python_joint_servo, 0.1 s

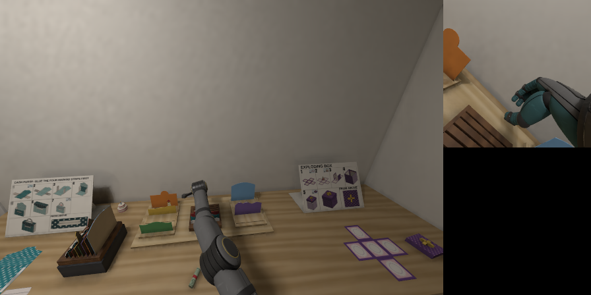R joints -36 71 -53 36 39 33 12, 741 201 166, 27 0 -96, 96 1 27, 23, tips 13 21 104, 17 57 105, 3 57 105. Torso joints 533. Base. Camera 32 144 743, 92 -10 -38, -11 -99 0
arm.servo_j([-0.620, 1.243, -0.925, 0.633, 0.685, 0.581, 0.216])
arm.gripper.move(0.023)
arm.move_thumb(0.013, 0.021, 0.104)
arm.move_index(0.017, 0.057, 0.105)
arm.move_middle(0.003, 0.057, 0.105)
torso.move(0.533)
base.move(0.000, 0.000, 0.000)

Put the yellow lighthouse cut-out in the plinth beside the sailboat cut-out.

arm.servo_j([-0.621, 1.244, -0.926, 0.632, 0.684, 0.581, 0.218])
arm.gripper.move(0.024)
arm.move_middle(0.004, 0.057, 0.105)
base.move(0.000, 0.031, 0.000)
